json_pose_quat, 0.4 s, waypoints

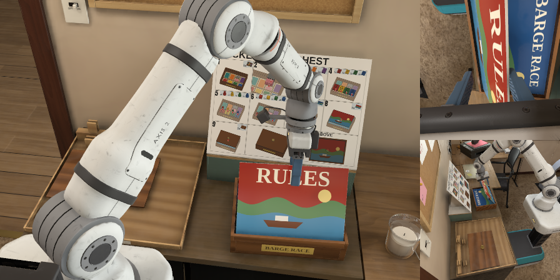R 460 -358 204, -28 -1 -96, 96 5 -28, 52. Base. Camera -395 -282 1007, 76 12 -64, 15 -99 0
{"arm": {"position": [0.460, -0.358, 0.204], "rotation": [0.099, -0.682, -0.718, 0.100], "gripper": 0.052}, "base": [0.000, 0.000, 0.000]}

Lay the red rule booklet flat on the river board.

{"arm": {"position": [0.488, -0.357, 0.172], "rotation": [0.085, -0.684, -0.720, 0.085], "gripper": 0.075}}
